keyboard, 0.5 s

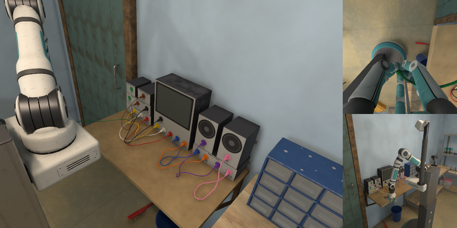R -524 771 923, 1 100 -1, 98 -1 -19, 4, tips 0 -10 145, 8 -3 144, 5 7 144, -5 10 146, -19 -6 145. Base. Camera 853, 4 55 83, 100 -7 0

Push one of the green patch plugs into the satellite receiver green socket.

> a41 r2 w3 e7 x4 thumb 0 -5 5 index 7 -2 7 middle 4 6 7 ring -5 4 7 little -8 -2 6
